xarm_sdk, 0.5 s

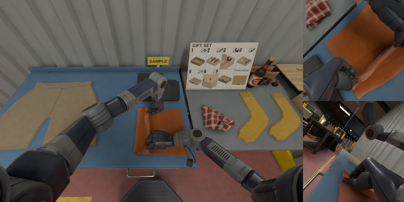R 318 13 855, 0 62 -79, 5 79 62, 0, tips 15 39 125, 22 51 126, 4 52 126, -12 47 122, -27 49 109. L 521 10 856, 0 61 -79, 5 79 61, 0, tips 17 -38 124, 22 -53 126, 4 -48 125, -12 -47 122, -27 -49 109. Base. Head 0 53. Camera 108 -1 1507, 61 0 -80, 0 -100 0
right.set_servo_cartesian([317.6, 13.0, 855.3, 141.9, -1.9, 177.8])
right.set_gripper_position(0)
right.move_thumb(14.6, 38.9, 124.8)
right.move_index(21.6, 51.2, 125.9)
right.move_middle(4.0, 52.2, 126.1)
right.move_ring(-12.5, 46.9, 122.1)
right.move_little(-27.1, 48.8, 109.5)
left.set_servo_cartesian([521.0, 10.0, 855.7, 142.2, -1.9, 177.7])
left.set_gripper_position(0)
left.move_thumb(16.9, -38.2, 123.9)
left.move_index(21.9, -52.7, 126.3)
left.move_middle(3.6, -47.5, 125.3)
left.move_ring(-12.5, -47.2, 122.0)
left.move_little(-27.3, -49.2, 109.5)
base.move(0.0, 0.0, 0.0)
head.move(0.1, 52.6)

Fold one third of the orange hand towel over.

right.set_servo_cartesian([317.6, 9.7, 857.7, 141.8, -2.0, 177.8])
right.set_gripper_position(305)
right.move_thumb(15.1, 19.4, 124.4)
right.move_index(20.5, 73.1, 124.9)
right.move_middle(4.3, 72.0, 125.4)
right.move_ring(-13.2, 74.3, 122.8)
right.move_little(-28.2, 72.5, 109.6)
left.set_servo_cartesian([521.1, 6.9, 858.4, 142.1, -1.9, 177.6])
left.set_gripper_position(293)
left.move_thumb(14.6, -19.8, 124.6)
left.move_index(21.1, -73.5, 125.6)
left.move_middle(4.1, -69.6, 125.2)
left.move_ring(-12.7, -72.3, 122.1)
left.move_little(-28.3, -70.7, 109.6)
